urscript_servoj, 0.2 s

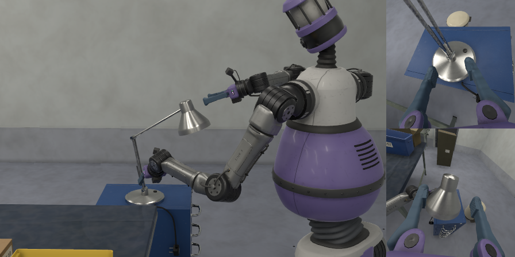R joints 88 10 -87 115 -158 72 82, 474 128 1076, 77 55 -34, 57 -82 -4, 90. L joints 20 18 -5 78 -140 50 -27, 645 303 734, 71 -29 -64, -37 -93 0, 60. Torso joints 201. Camera -881 1511 1468, 70 -67 -26, -69 -72 0
servoj([1.5373, 0.1798, -1.5151, 2.0157, -2.7645, 1.2600, 1.4321]) # right
rq_move(25) # right
servoj([0.3480, 0.3223, -0.0954, 1.3567, -2.4434, 0.8772, -0.4733]) # left
rq_move(103) # left
set_torso([0.201])

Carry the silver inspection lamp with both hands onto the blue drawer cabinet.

halt
